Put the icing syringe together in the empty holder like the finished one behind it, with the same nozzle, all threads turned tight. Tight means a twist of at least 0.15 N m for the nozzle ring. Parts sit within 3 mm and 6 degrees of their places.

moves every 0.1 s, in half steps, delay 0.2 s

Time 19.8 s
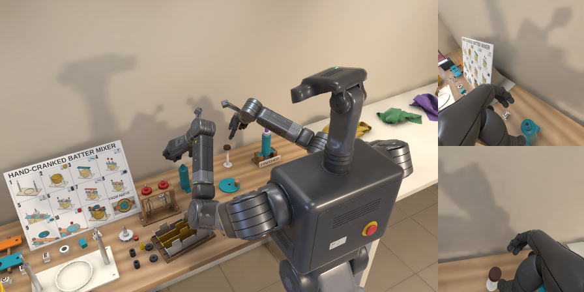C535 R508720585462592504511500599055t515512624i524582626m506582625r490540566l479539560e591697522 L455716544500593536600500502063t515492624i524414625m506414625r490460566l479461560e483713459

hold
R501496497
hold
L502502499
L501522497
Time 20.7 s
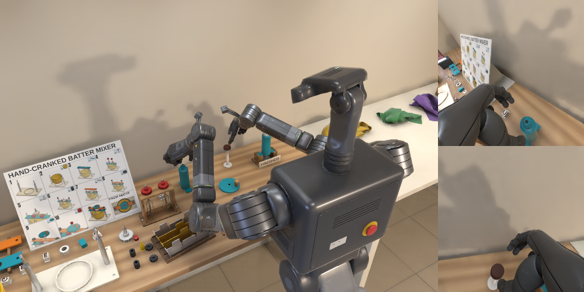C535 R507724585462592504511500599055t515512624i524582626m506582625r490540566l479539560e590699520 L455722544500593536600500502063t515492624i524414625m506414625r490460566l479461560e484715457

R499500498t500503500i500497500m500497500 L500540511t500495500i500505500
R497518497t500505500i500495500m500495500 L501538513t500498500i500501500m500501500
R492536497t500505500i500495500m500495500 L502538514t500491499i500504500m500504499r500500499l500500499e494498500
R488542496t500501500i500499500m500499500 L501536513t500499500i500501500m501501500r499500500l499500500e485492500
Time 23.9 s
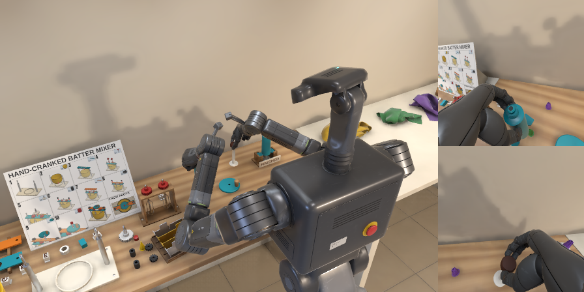C535 R510723569461592503509500600026t515526624i524567625m506567625r490542556l478541551e597706518 L474719530514593533592500461033t515478624i524429626m506431625r490458556l478458551e474720442

hold
L502498499
B499500499
B491499490
B477498473
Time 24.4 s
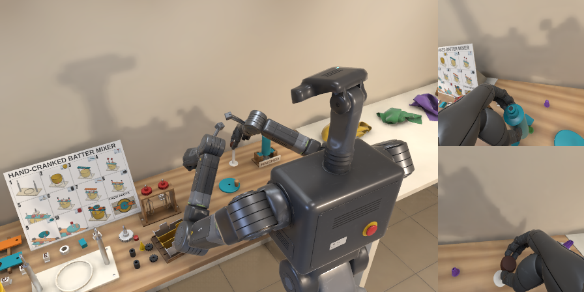C535 R510723569461592503509500600026t515526624i524567625m506567625r490542556l478542551e597706518 L475718529515593533591500459033t515478624i524429626m506431625r490457556l478458551e474720441

B463497455
R512490488503500501500 B453497444
B450496441
R501498497 B453497445
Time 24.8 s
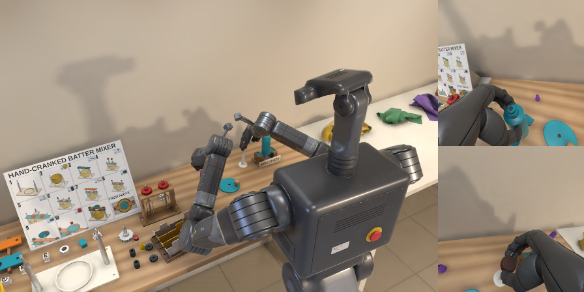C535 R524723566462592506517501599026t515526624i524567625m506567625r490542556l478542551e609706508 L487719529518593531588499452033t515478624i524429626m506431625r490457556l478458551e480720440

B463497456
Lt503480495i498512497 B478498473
B492500490
hold
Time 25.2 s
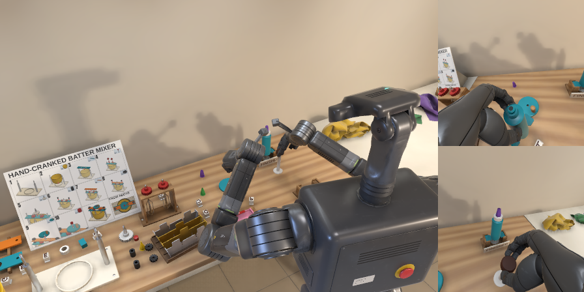C535 R559722551463592513533499594026t515526624i524567625m506567625r490542556l478542551e630706482 L516717520522593529579501438033t515478624i524429626m506431625r490457556l478458551e493720437

hold
hold
hold
hold
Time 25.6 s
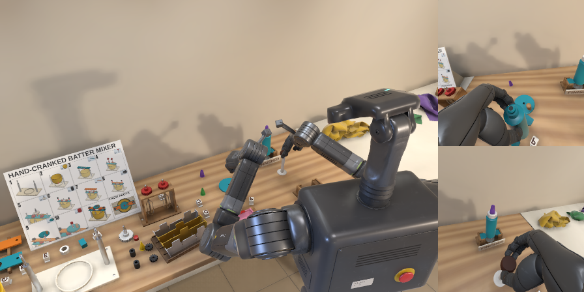C535 R560723552464592513534500594026t515526624i524567625m506567625r490542556l478542551e632706479 L517719522523593528578500437033t516478624i523429626m506431625r490457556l478458551e493720437

hold
hold
hold
R500498500
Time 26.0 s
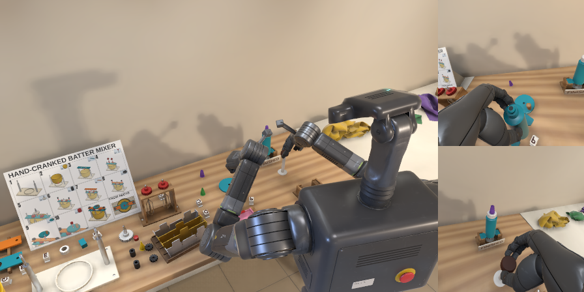C535 R561722551464592514534500594026t515526624i524567625m506567625r490542556l478542551e632706479 L517718521523593528578500437033t516478624i523429626m506431625r490457556l478458551e493720436

hold
R514494488
R532494478
R548492469500498500500
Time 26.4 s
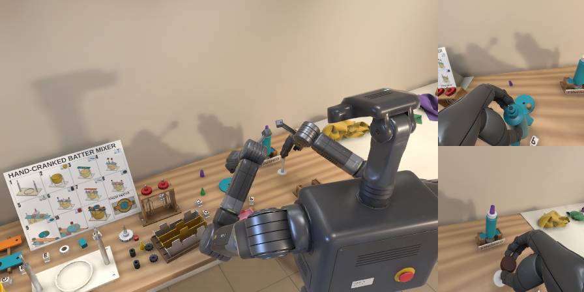C535 R561723551464592513534500594026t515526624i524567625m506567625r490542556l478542551e632706479 L517718521523593528578500437033t516478624i523429626m506431625r490457556l478458551e493720436

R557488461
R566484455
R573484452500498500500
R568490454500496500500 Lt501479495m500508498
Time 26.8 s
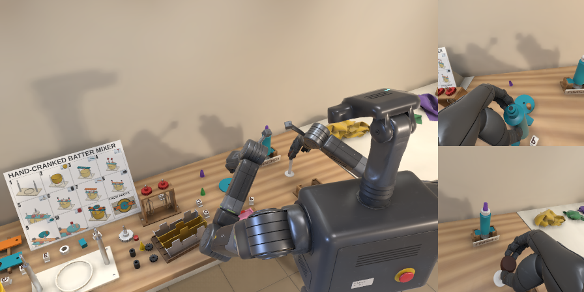C535 R568721547464592514534500594026t515526624i524567625m506567625r490542556l478542551e641709477 L517718521523593528578500437033t516478624i523429626m506431625r490457556l478458551e493720436

R557498459
R540508470498498501500e544504481
R523516484
R510514494
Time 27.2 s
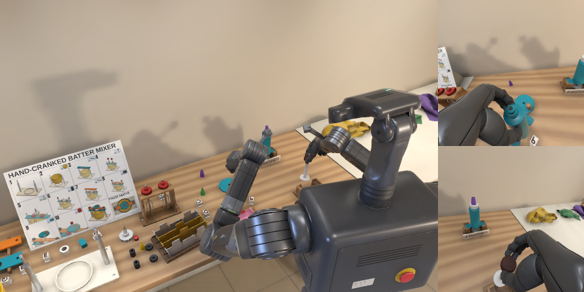C535 R583719536463592513532499595026t515526624i524567625m506567625r490542556l478542551e654712471 L517718521523593528578500437033t515478624i523429626m506431625r490457556l478458551e493720436

R503506497i498489496
hold
hold
R501512502492500497500
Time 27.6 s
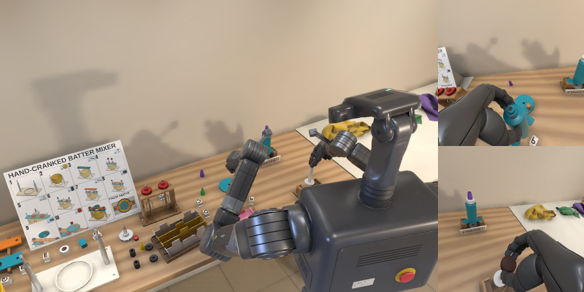C535 R586722534463592512532500595026t515526624i524567625m506567625r490542556l478542551e659713469 L517718521523593528578500437033t515478624i523429626m506431625r490457556l478458551e493720436

R500526506487498495500
R500532511484498498500
R503530512486500504500
R505526513485502506500
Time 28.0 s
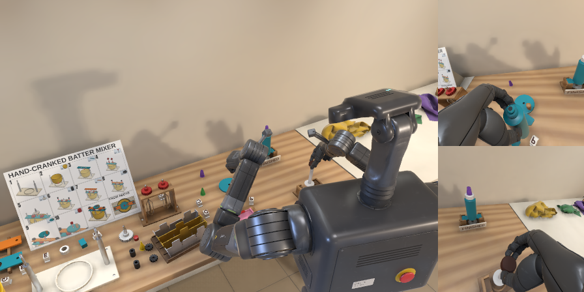C535 R587725535465593507531504595026t515526625i524566625m506567625r490542556l478542551e657713470 L517718521523593528578500437033t515478624i523429626m506431625r490457556l478458551e493720436

R505522511487500505500
R502518506493500503500
R503514501
R503508501
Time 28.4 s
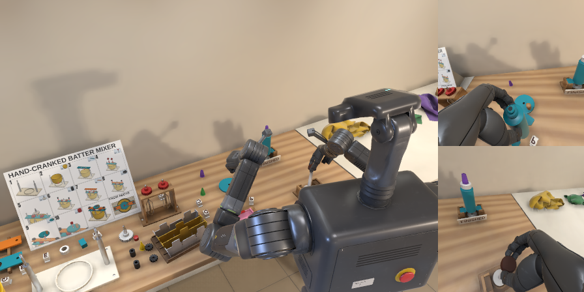C535 R587731537462592497531515594026t515526625i524566625m506567625r490542556l478542551e656713470 L517718521523593528578500437033t515478624i523429626m506431625r490457556l478458551e493720436

R502502504502500499500
R498498494509500496500
R495498483517500493500
R494500474523500493500
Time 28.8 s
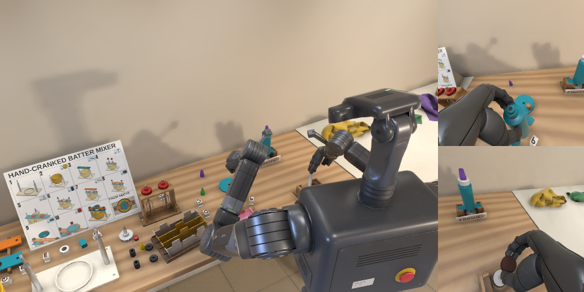C535 R588734538461592497531516594026t515526625i524566625m506567625r490542556l478542551e656714469 L517718521523593528578500437033t515478624i523429626m506431625r490457556l478458551e493720436

R493502473523500493500
R494502481
R496502491
hold
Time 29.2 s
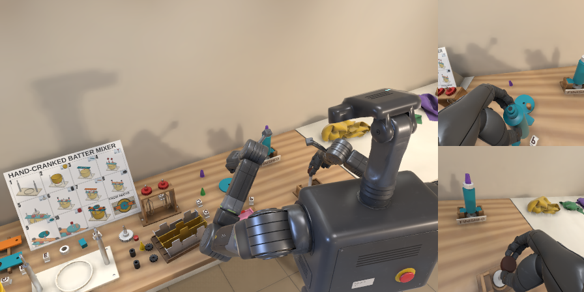C535 R586734534466594510531501595026t515526625i524566625m506567625r490542556l478542551e658717466 L517718521523593528578500437033t515478624i523429626m506431625r490457556l478458551e493720436

hold
R501498497
hold
hold
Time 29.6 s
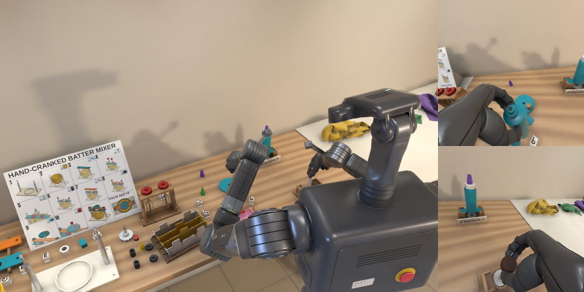C535 R586735534467594511532500595026t515526625i524566625m506567625r490542556l478542551e658717465 L517718521523593528578500437033t515478624i523429626m506431625r490457556l478458551e493720436

hold
Rt500511497i499495499m500495499 L513484501500508500500
Rt499500500i500499500m500499500 L532472504500516500500
Rt500499500i500501500m500501500 L551464509500524500500
R504496498t500499500i500502500m500502500 L566462512500528500500
R507484497t500499500i500502500m500502500 L578464515500532500500
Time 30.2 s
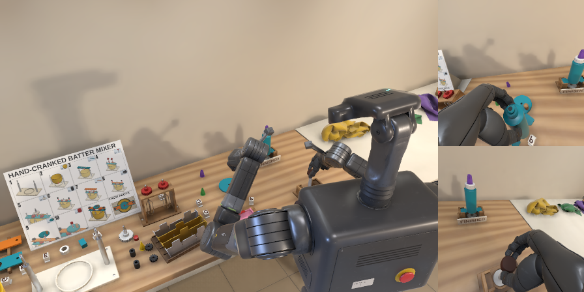C535 R586735534467594511531500595027t515525625i524567625m506568625r490542556l478542551e658717465 L520716522524593527574500433033t515478624i523429626m506431625r490457556l478458551e494719438

R513466495t500501500i500500499m500500499 L583468517500534500500e524476537
R521448493502504499500t500494500i500505500m500505500r500499501l500499501 L587472516500536500500e507466538
R534440492502508499500t500495499r500497503 L589474515502536499500e497456540
R560448499500514500500t500496500r500498506l500499504e535478505 L589480517502536499500t503480495e491446541
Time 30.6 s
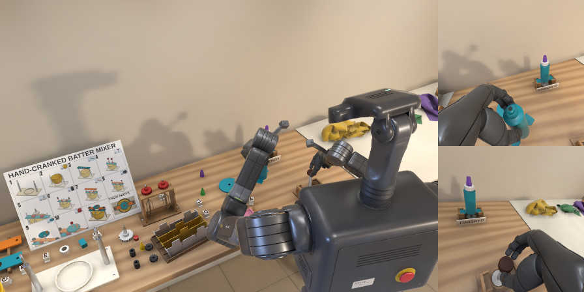C535 R587732533467594511532500595031t515524625i524569625m506570625r490542556l478542551e659716466 L536709525529594520557500418033t515478624i523429626m506431625r490457556l478458551e500715446

R586464509501518502500t500499500m500501500e552478494 L589482517499536498500e497446540
R600484517501522502500l501499506e558484482 L589486517499534498500e504446540
R601498518498522501500r500500502 L592490518501534497500e521460535
R591500516500520500500r500500502l501499504 L590496519502534499500
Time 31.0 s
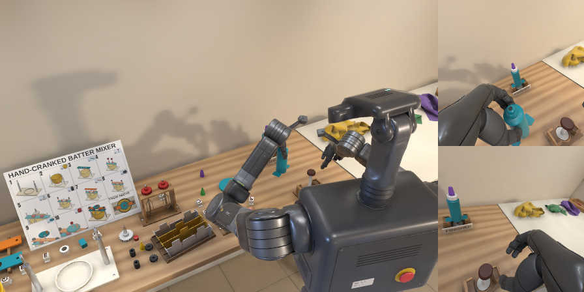C535 R599722534468593515540499592040t515519624i524574625m506574625r490540561l478540554e666712466 L555705528533594512533500406033t515478624i523429626m506431625r490457556l478458551e499704455

R577500513500516500500r500500502l500500502 L587500516500534500500
R558498508500512500500r500500502l500500501 L575508514500532500500
R540496507500510500500r500500502 L559514512501526497500
R519496503 L538520508501520497500
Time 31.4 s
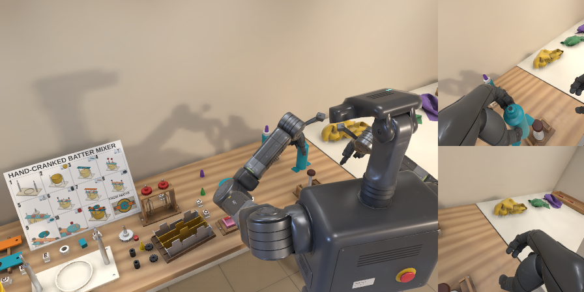C535 R619722538469593519553500585040t515519625i524574625m506574625r490540564l479539559e676710461 L575704532535594503509499400033t515478624i523429626m506431625r490457556l478458551e506698461

L520520502502514499500
R498498496 L506514500
hold
hold
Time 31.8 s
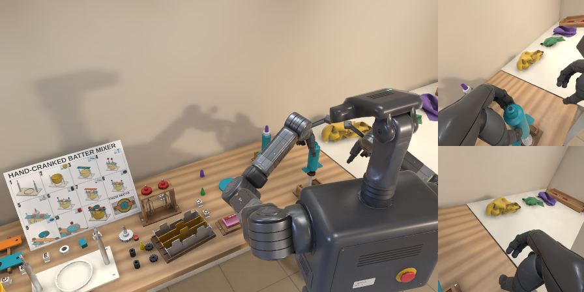C535 R625722539470593520557500582040t515519625i524574625m506574625r490540566l479539559e679709460 L584708534535593497494499400033t516478624i523429626m506431625r490457556l478458551e512697463

hold
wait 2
R497496497 L496498495
hold
R497498497
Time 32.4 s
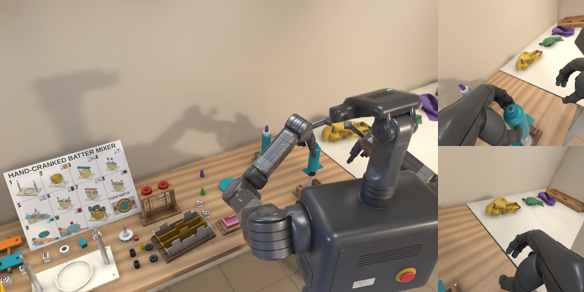C535 R625722539470593520557500582040t515519625i524574625m506574625r490540566l479539559e679709460 L585709534535593497493500400033t515478624i523429626m506431625r490457556l478458551e512698463

hold
hold
L497502499
L496508500501498502500
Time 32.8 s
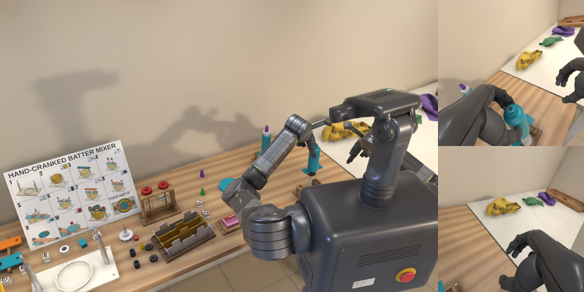C535 R625722539470593520557500582040t515519625i524574625m506574625r490540566l479539559e679709460 L585709534535593497493500400033t515478624i523429626m506431625r490457556l478458551e512698462

L495514498
L497520497
L498528496
L497536499499500498500
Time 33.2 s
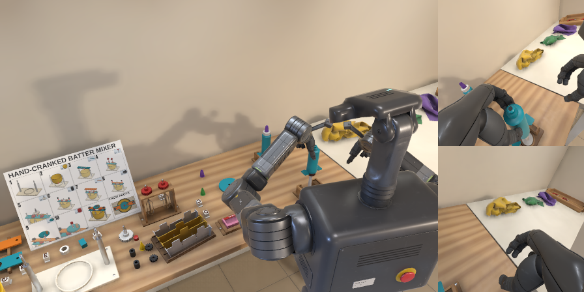C535 R625722539470593520557500582040t515519625i524574625m506574625r490540566l479539559e679709460 L584712534535594498494500400033t515478624i523429626m506431625r490457556l478458551e512699462

L493544503494500492500
L488548507488500486500
L485544511483500481500
L487538510485500480500
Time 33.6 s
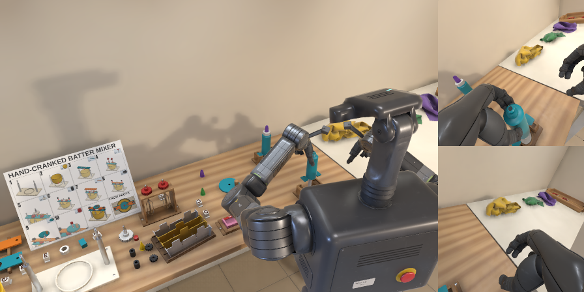C535 R625722539470593520557500582040t515519625i524574625m506574625r490540566l479539559e679709460 L583721535538592495493497400033t516478624i523429625m506431625r490457556l478458551e511703459

L491530504490500487500
L496522500
L499512498t501480495
L498506496
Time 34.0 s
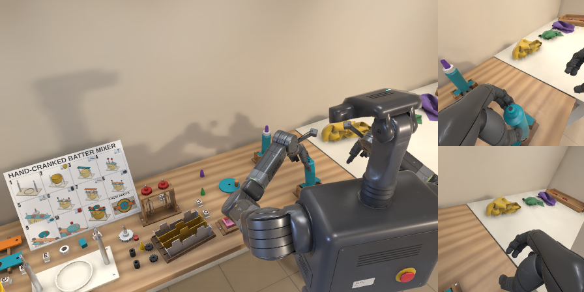C535 R625722539470593520557500582040t515519625i524574625m506574625r490540566l479539559e679709460 L582728536548587486493489401033t516478624i523429625m506431625r490457556l478458551e511706457

L496500495
L491498495
L494498496500500504500
L502498499497500508500
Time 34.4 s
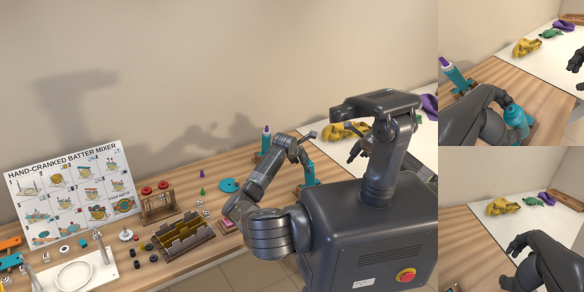C535 R625722539470593520557500582040t515519625i524574625m506574625r490540566l479539559e679709460 L581730536548587487493489401033t515478624i523429625m506431625r490457556l478458551e511707457

L507498501497500508500
L507500501496500506500
L503498503498500505500
L502496504
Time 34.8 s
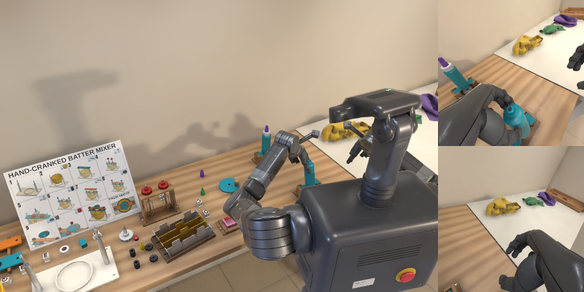C535 R625722539470593520557500582040t515519625i524574625m506574625r490540566l479539559e679709460 L582730536544588485493487401033t515478624i523429625m506431625r490457556l478458551e512706458

L498498505
L496498506
L497498499506500504500e494496500
L502498490514500507500
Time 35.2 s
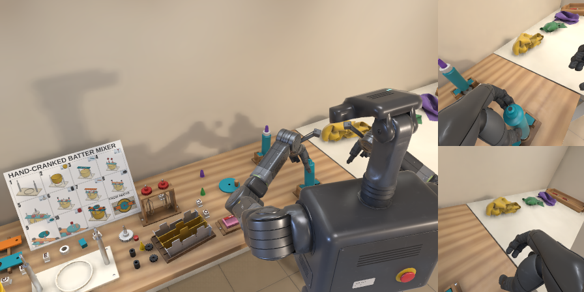C535 R625722539470593520557500582040t515519625i524574625m506574625r490540566l479539559e679709460 L582731538542589484493485401033t515478624i523429625m506431625r490457556l478458551e514704459

L507498480522500510500
L509500475524500510500
L507502480516500506500
L504504488
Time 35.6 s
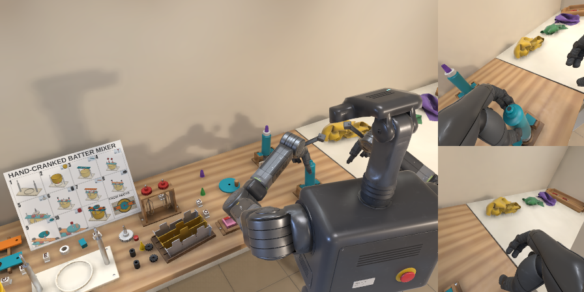C535 R625722539470593520557500582040t515519625i524574625m506574625r490540566l479539559e679709460 L583731536537593494494496400033t515478624i523429625m506431625r490457556l478458551e512705458

L502502495
hold
hold
L498498496
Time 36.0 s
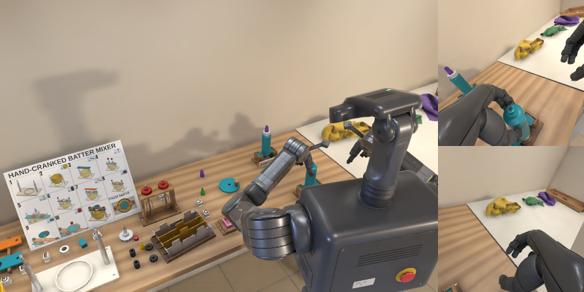C535 R625722539470593520557500582040t515519625i524574625m506574625r490540566l479539559e679709460 L584732534535594498494500400033t515478624i523429625m506431625r490457556l478458551e511708456

R497494499 Lt502485497i499509498m500506498
R489484511 Lt501495499i500503499m500502499
R480472526500502500500 Lt500501500i500499500m500499500
R473460539 Lt500501500i500499500m500499500
R469454545 L496496500t500501500i500498500m500498500
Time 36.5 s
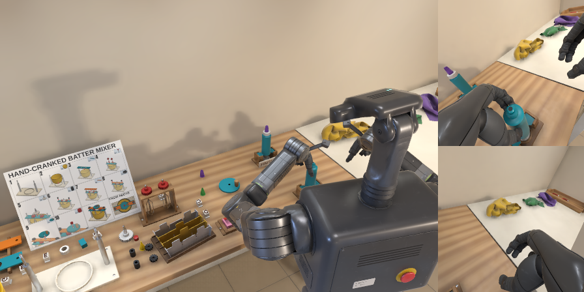C535 R624720541470593520557500582040t515519625i524574625m506574625r490540566l479539559e678709461 L584732534535594498494500400035t515479624i524428625m506430625r490457556l478458551e511708456

R469452545501502497500 L493484499t500502500i500498500m500497500
R473458539 L488468498t500505500i500495500m500493500r500501501l500501501
R478466531500502500500 L481448497t500508500i500493500m500491500r500503503l500500503
R485474521 L472434496t500501500i500499500m500497500r500502506l500501504
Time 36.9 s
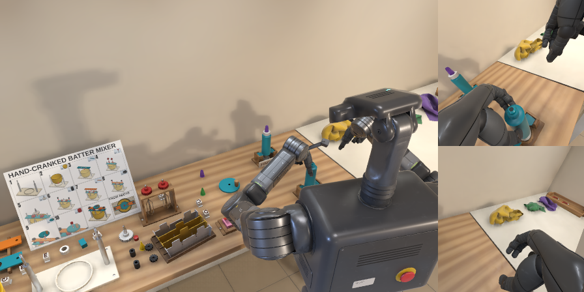C535 R618711551471594521558500582040t515519625i524574625m506574625r490540566l479539559e669705471 L584730534535594498494500400040t515481624i524426625m506427626r490457556l478458551e511708456

R490484508 L455428497502498504500t500504500i500496500m500496500l501503504
R496492502 L436430498502494506500t500502500r500500503l501502504
L416448496502490506500r500500502l501501504
L404468493502490506500r500500502e438486487
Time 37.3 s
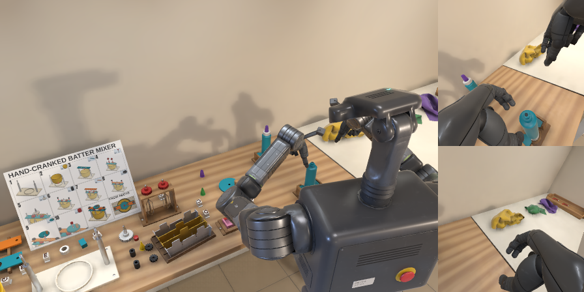C535 R615707555471593521558500581040t515519625i524574625m506574625r490540566l479539559e663702476 L576717534534594499495501400051t515487624i524420626m506420626r490460562l478461556e507703458

R497498497 L396484494503490507500r500500502e432490478
L394490495503488507500r500500502l500500501
L396494494503488507500r500500502
L396494494503488507500
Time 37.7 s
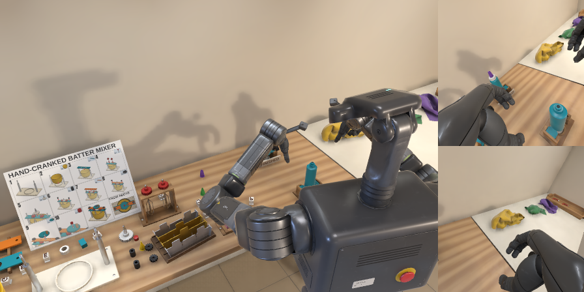C535 R615707555471593521558500581040t515519625i524574625m506574625r490540566l479539559e663702476 L556711534529596504503504400055t515488624i524418625m506419626r490460564l479461559e495700456

L397496493503490507500
L397496493503490507500
L408496493502490506500
L424494495502490506500
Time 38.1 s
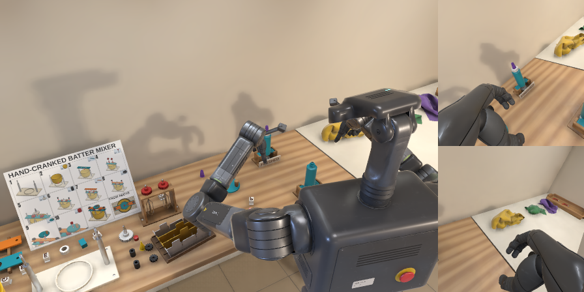C535 R615707555471593521558500581040t515519625i524574625m506574625r490540566l479539559e663702476 L534711533524597509511506401055t515488624i524418625m506419626r490460566l479461560e483700449

L444494495502494504500
R501498497 L460492497502496504500
L480496498
hold
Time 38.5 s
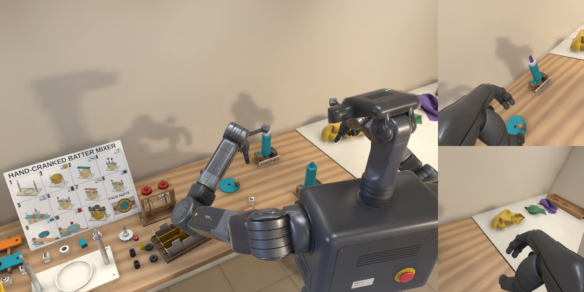C535 R615707555471593521558500581040t515519625i524574625m506574625r490540566l479539559e663702476 L518710533520597511516508402055t515488624i524418625m506419626r490460566l479461560e475698443

hold
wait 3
R501498497 L502496499
hold
hold
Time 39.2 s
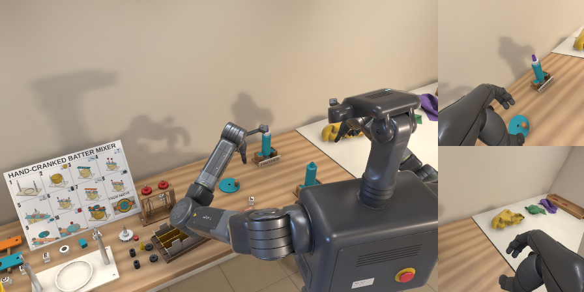C535 R615707555471593521558500581040t515519625i524574625m506574625r490540566l479539559e663702476 L517710533519597512517508402055t515488624i524418625m506419626r490460566l479461560e474698442

L501498497
hold
B500500501
B503504508
B508511520
R496498500 B514518535
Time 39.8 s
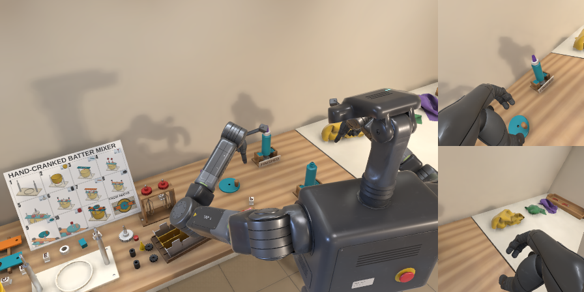C535 R615707555471593521558500581040t515519625i524574625m506574625r490540566l479539559e663702476 L517709533519597512517508402055t515488624i524418625m506419626r490460566l479461560e474698442

B519525548
R490498502 B523531558
B525536565
B527538571
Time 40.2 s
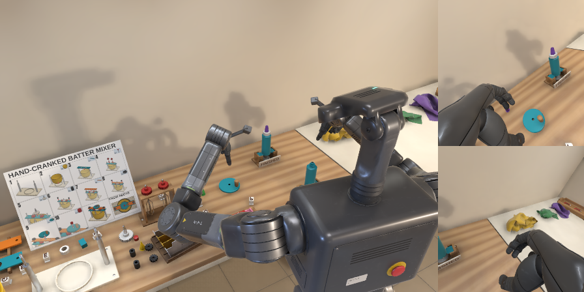C535 R598707560469593519552500585040t515519625i524574625m506574625r490540566l479539559e647702488 L502709530518598513525509403055t515488624i524418625m506419626r490460566l479461560e462698435

L502496495 B527538572
B527538571
B524535565
B522531558
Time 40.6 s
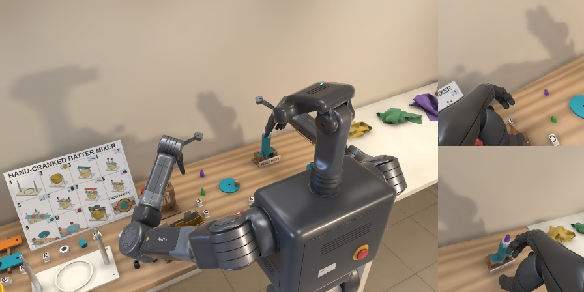C535 R538707568466593511531500595040t515519625i524574625m506574625r490540566l479539559e608702507 L451710517515597517546508412055t515488624i524418625m506419626r490460566l479461560e438698417

B518525547
B513518535
B508510521
hold
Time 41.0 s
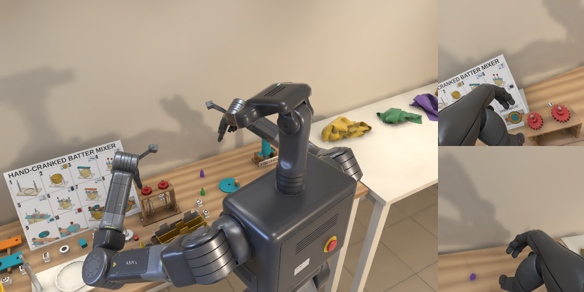C535 R492707564465594505513500599040t515519625i524574625m506574625r490540566l479539559e573702517 L416710498512597519561508421055t515488624i524418625m506419626r490460566l479461560e422698398

hold
hold
hold
hold
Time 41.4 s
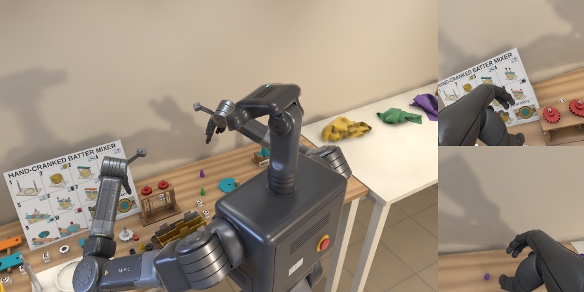C535 R485707562465594503510500600040t515519625i524574625m506574625r490540566l479539559e566702518 L411709494511597520564508424055t515488624i524418625m506419626r490460566l479461560e419698394

hold
hold
hold
hold
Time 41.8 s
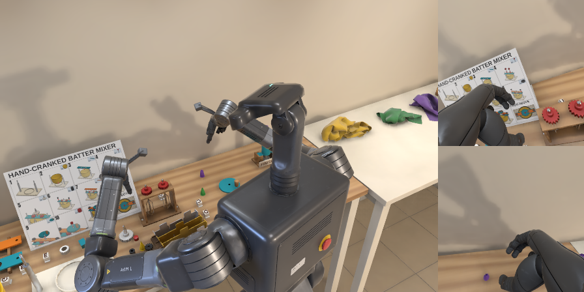C535 R484707562465593503510500600040t515519625i524574625m506574625r490540566l479539559e566702518 L411710494511597520564508424055t515488624i524418625m506419626r490460566l479461560e419698394

hold
R498520501 L481510491498498501500
R493546505 L459522480496496502500
R492572506 L437532470494492502500
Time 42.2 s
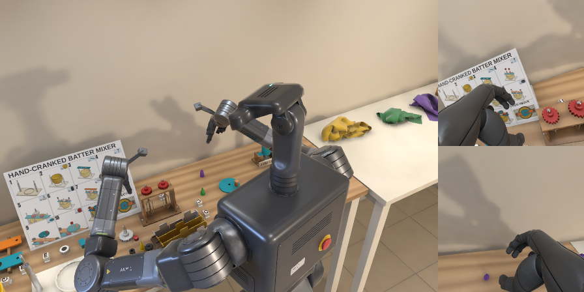C535 R485707562465593503510500600040t515519625i524574625m506574625r490540566l479539559e566702518 L411709494511597520564508424055t515488624i524418625m506419626r490460566l479461560e419698394

R490584508 L424536463493490503500
R489594511501502502500 L417540461493490503500
R489598511 L411542457491490504500
R489590509e499522483 L411542457491490504500
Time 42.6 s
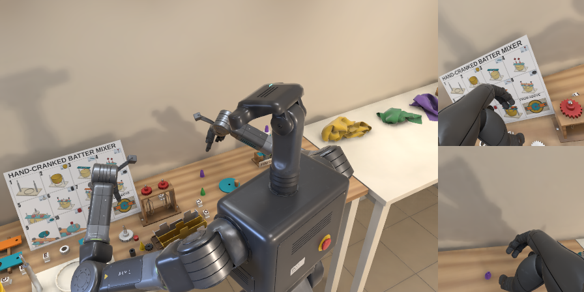C535 R483721564465594503509500600040t515519625i524574625m506574625r490540566l479539559e567707515 L399716489508598516568506427055t515488624i524418625m506419626r490460566l479461560e418698389

R488574507 L409542458492490506500
R489556505 L409544460492490506500
R491538499 L411544459491488504500
R496518500 L413546458491488504500
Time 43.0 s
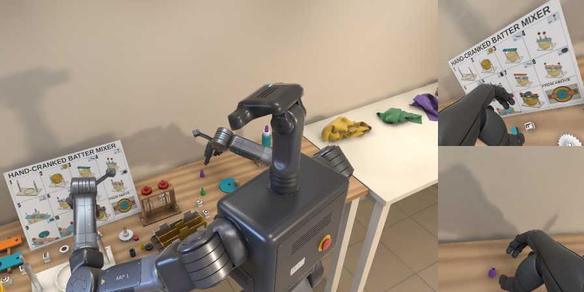C535 R480738566464593504510500599040t515519625i524574625m506574625r490540566l479539559e567712511 L382724481506599511572503431055t515488624i524418625m506419626r490460566l479461560e417697385

L417548461493490505500
R502498499 L428550467493492505500
L443548474493492505500
L467542483495494504500
